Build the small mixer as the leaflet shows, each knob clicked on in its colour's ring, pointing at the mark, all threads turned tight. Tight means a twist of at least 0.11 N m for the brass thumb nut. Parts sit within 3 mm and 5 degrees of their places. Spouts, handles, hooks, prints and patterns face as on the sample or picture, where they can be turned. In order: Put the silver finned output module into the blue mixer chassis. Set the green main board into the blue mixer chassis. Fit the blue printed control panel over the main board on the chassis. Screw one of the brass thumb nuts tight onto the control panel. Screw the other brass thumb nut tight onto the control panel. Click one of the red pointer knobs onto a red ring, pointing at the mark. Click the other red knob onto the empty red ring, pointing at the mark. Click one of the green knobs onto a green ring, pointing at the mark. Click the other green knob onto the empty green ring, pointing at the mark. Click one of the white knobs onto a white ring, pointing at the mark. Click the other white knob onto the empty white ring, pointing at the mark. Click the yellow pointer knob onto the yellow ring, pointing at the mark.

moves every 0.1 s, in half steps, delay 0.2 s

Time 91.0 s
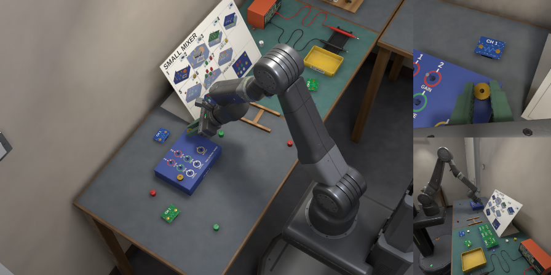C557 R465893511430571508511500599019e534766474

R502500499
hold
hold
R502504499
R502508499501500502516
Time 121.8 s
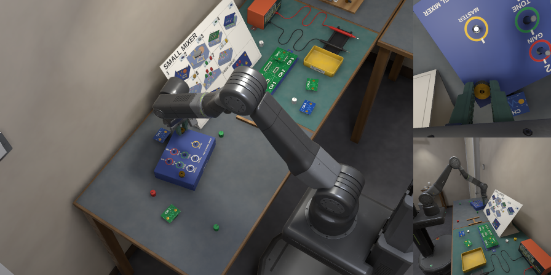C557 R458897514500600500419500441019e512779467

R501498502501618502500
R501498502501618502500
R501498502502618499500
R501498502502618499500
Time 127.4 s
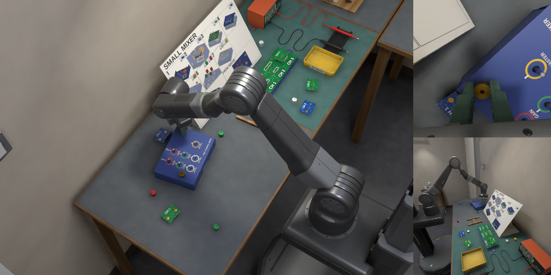C557 R458897514500600500538500407019e512779467

R500498500500616500500
R501498502500618500500
R501498502502618499500
R500498503502618499500
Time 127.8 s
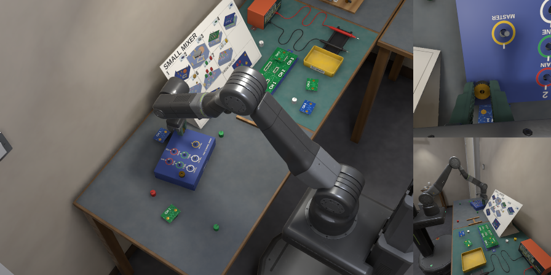C557 R458897514500600500452500412019e512779467

R500498503501616502500
R501498502501616502500
R501498502503618500500
R501498502502618499500
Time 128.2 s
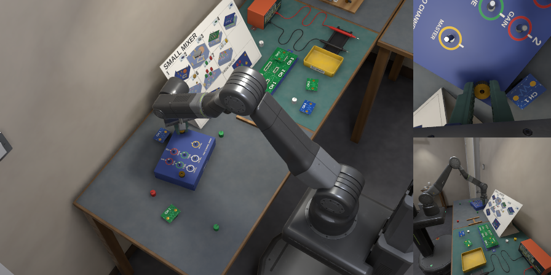C557 R458897514500600500404500471019e512779467

R501498502500618500500
R502498503500618500500
R502498503502616499500
R502498503502616499500
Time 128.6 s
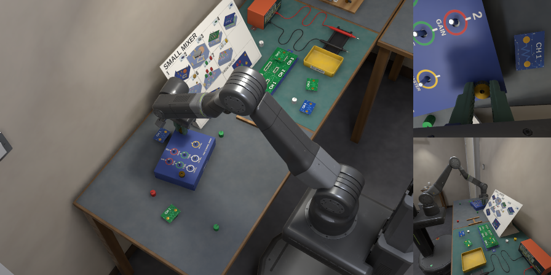C557 R458897514500600500424500565019e512779467

R502498503502618499500
R503498500503610500500
R503498500503568500500
R503498500500524500500
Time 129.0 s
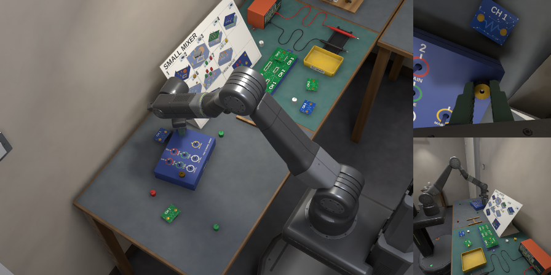C557 R458897514500600500502500600019e511779467

hold
hold
R503498500500498500510
hold
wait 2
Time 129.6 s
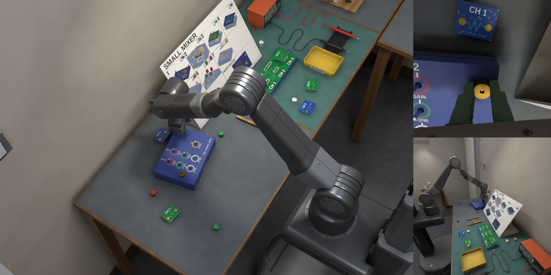C557 R458897514500600500522500598019e512779467

R503500500500492500500
R503500500500452500500
R502498499500406500500
R502498499500386500500
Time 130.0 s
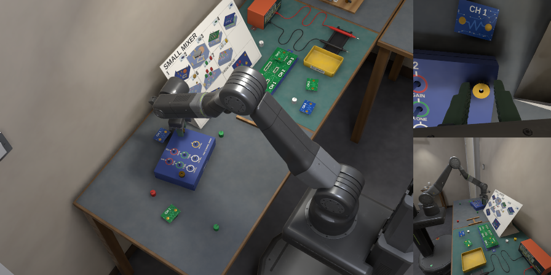C557 R458897514500600500519500598029e512779467

R502498499500384500500
R502498499500382500500
R502498499500382500500
R502498499498384501500
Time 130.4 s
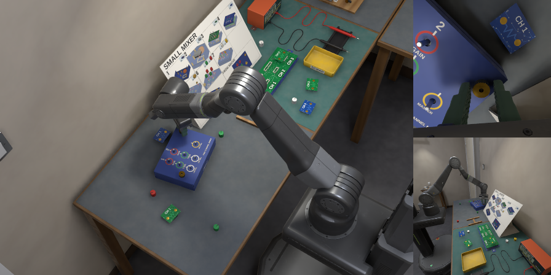C557 R458897514500600500445500583029e512779467

R502500499498384501500
R503500500500382500500
R502498499500382500500
R502498499500382500500
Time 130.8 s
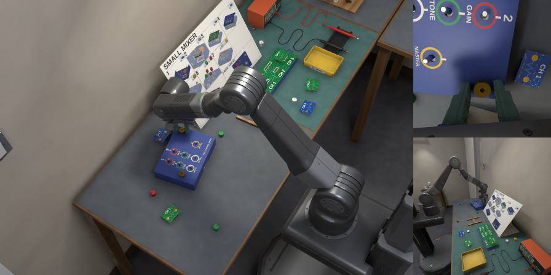C557 R458897514499600500402499520029e512779467

R500498500500382500500
R502498499500384500500
R502498499500384500500
R502498499500382500500
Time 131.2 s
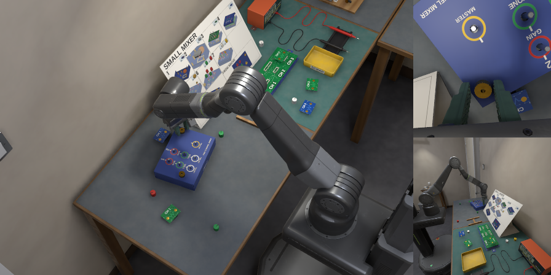C557 R458897514500600500431500428029e512779467

R502500499500382500500
R502500499500382500500
R503498500500384500500
R503498500500384500500
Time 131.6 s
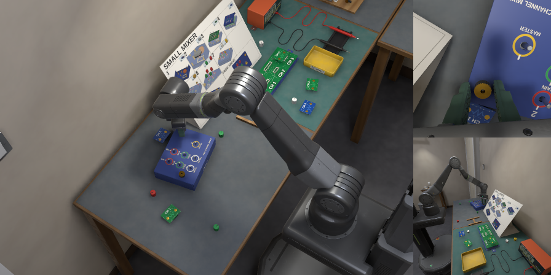C557 R458897514500600500512500401029e512779467

R500498500500382500500
R500498500500382500500
R502498499500392500484
R502498499500432500500
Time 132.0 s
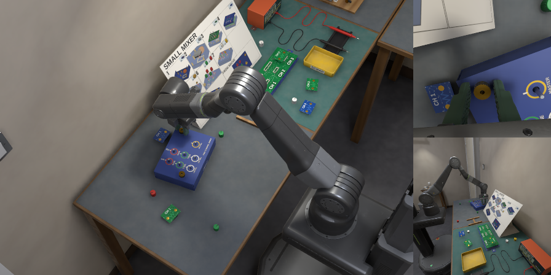C557 R458897514500600500585500447029e512779467

R502498499
hold
R503500500498500501500
hold
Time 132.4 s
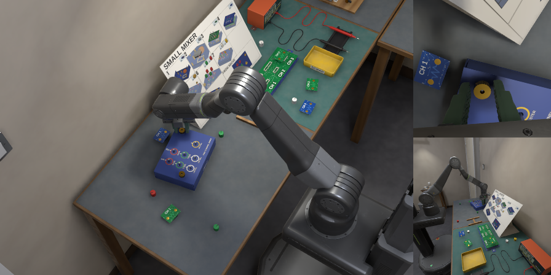C557 R458897514500600500600500496025e511779467

hold
hold
R502500499502550499500
R502500499502598499500
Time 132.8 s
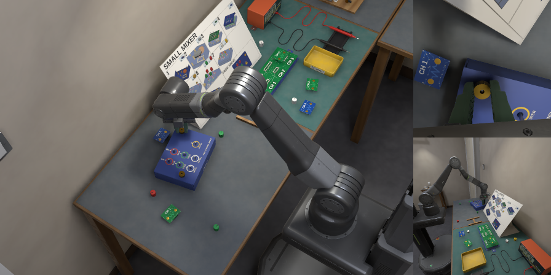C557 R458897514500600500600500497019e512779467

R502498499501616502500
R502498499501618502500
R500498500500618500500
R500500500500616500500
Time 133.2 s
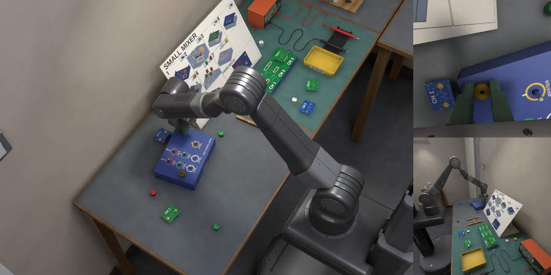C557 R458897514500600500574500433019e512779467

R500498500500616500500
R500498500500618500500
R501498502500618500500
R500500503501618502500
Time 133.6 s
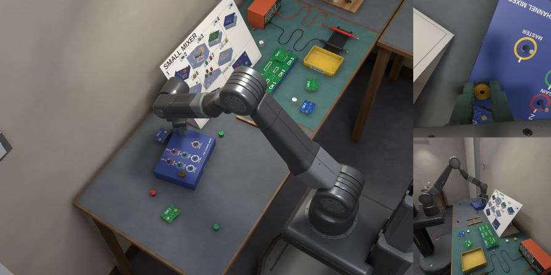C557 R459897514500600500495500400019e512779467

R500498503503618500500
R500498503502618499500
R500498503500618500500
R501498504501616502500
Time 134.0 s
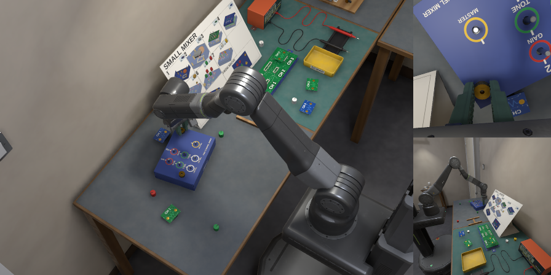C557 R458897514500600500419500441019e512779467

R501498504503616500500
R502498503503618500500
R502498503503618500500
R502498503502618499500
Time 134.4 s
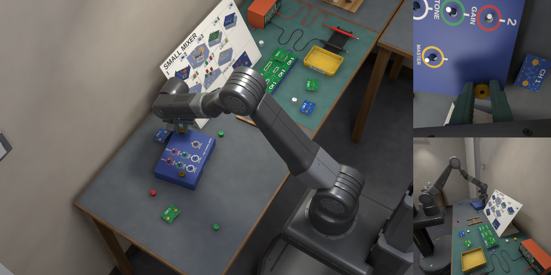C557 R458897514500600499403500526019e511779467

R502498503502618499500
R504498502502618499500
R504498502502616499500
R504498502502608499500
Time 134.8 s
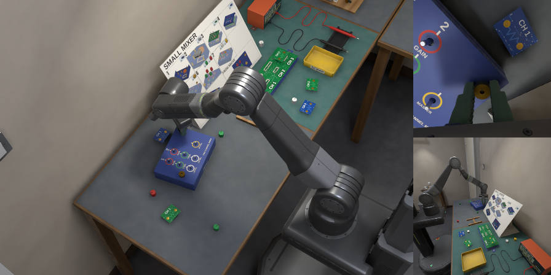C557 R458897514500600500460500592019e511779467

R504498502502568499500
R504498502500524500500
R504498502500504500500
hold
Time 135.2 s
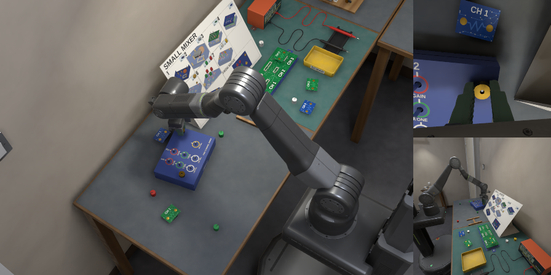C557 R458897514500600500521500598019e511779467

R502498499500500500500
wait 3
R503498500500500500510
hold
hold
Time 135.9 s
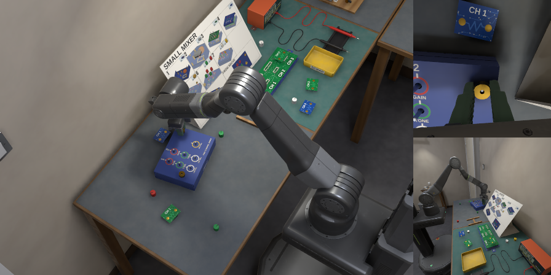C557 R458897514500600500523500597019e511779467

hold
R502498499500496500500
R503500500500458500500
R504500499500412500500
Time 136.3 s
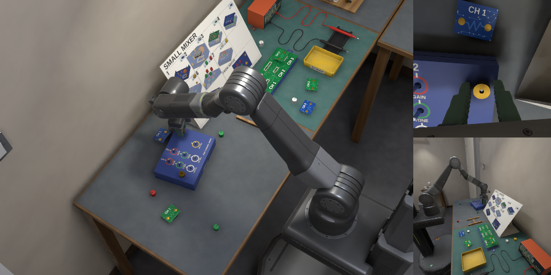C557 R458897514500600500522500597029e512779467

R504498499500390500500
R503498500501384502500
R503498500500382500500
R502498499500382500500
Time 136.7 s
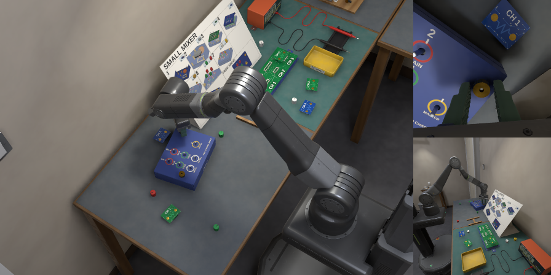C557 R458897514500600500459500591029e512779467

R502500499500382500500
R502500499500384500500
R502498499500384500500
R502498499500382500500
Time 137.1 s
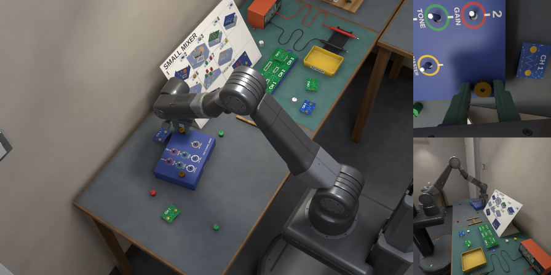C557 R459897514500600501403500525029e512779467

R502498499500382500500
R502498499499384498500
R502498499499384498500
R502500499500382500500
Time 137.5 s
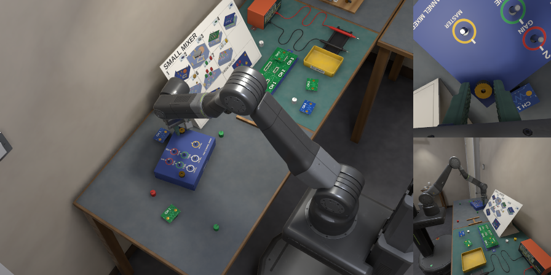C557 R459897514500600500420500440029e512779467

R503498500498382501500
R503498500500382500500
R500498500500384500500
R500498497500384500500
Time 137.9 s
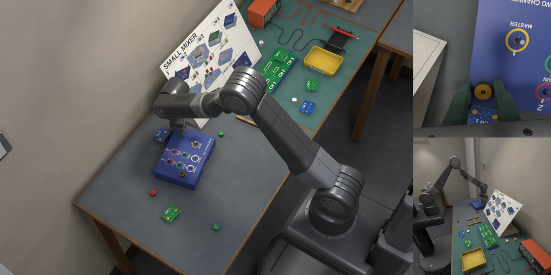C557 R459897515500600500496500400029e512779467

R502498499500382500500
R503498500500382500500
R503500500500384500500
R502500499500386500484
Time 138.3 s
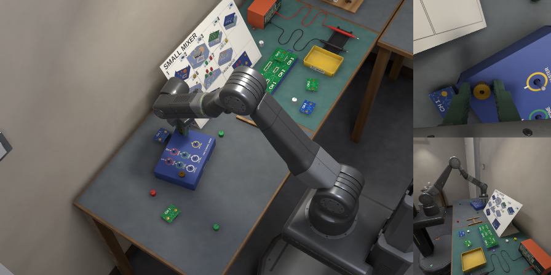C557 R459897514500600500575500434029e512779467

R502498499500422500500
R502498499500470500500
hold
hold
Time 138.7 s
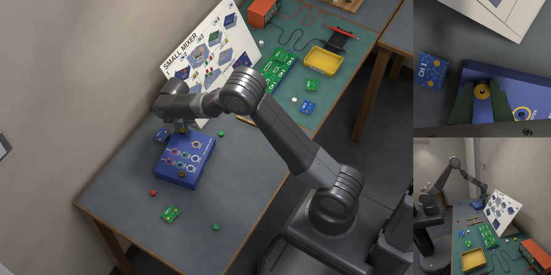C557 R458897514500600500600500495019e512779467

hold
R502498499500548500500
R503498500500598500500
R503498500500616500500
R503498500500616500500
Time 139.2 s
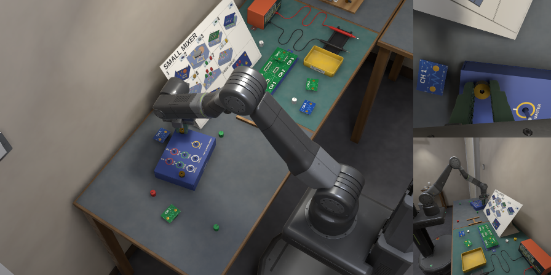C557 R459897514500600500596500471019e512779467

R500498500500616500500
R500498500500618500500
R501498502500618500500
R501498502500618500500
